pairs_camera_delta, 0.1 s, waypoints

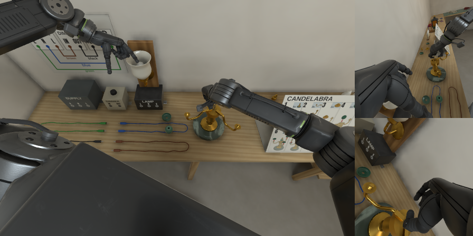R 126 -65 643, 14 47 87, -27 -83 49, 13, tips 14 21 91, 14 58 92, 6 36 62, -8 34 56, -18 32 51. L -181 -177 514, 24 78 57, -82 48 -30, 61, tips 13 11 103, 13 -89 104, 5 -36 63, -8 -34 55, -18 -33 50. Base. Head 26 57. Camera 1539, 0 -54 -84

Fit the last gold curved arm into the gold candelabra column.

R: position x=+7 y=-7 z=-21 grip=+1 thumb thumb_x=+0 thumb_y=+0 thumb_z=+0 index index_x=+0 index_y=+1 index_z=+1 middle middle_x=+0 middle_y=+0 middle_z=+0 ring ring_x=+0 ring_y=+0 ring_z=+1 little little_x=+0 little_y=+0 little_z=+0 | L: position x=+0 y=+0 z=+0 thumb thumb_x=+0 thumb_y=+0 thumb_z=+1 index index_x=+0 index_y=+0 index_z=+0 middle middle_x=+0 middle_y=+0 middle_z=+0 ring ring_x=+0 ring_y=+0 ring_z=+0 little little_x=-1 little_y=+0 little_z=-1 | base forward=+0 left=+0 turn_left=+0.0 | head pan=-0.7 tilt=-0.3
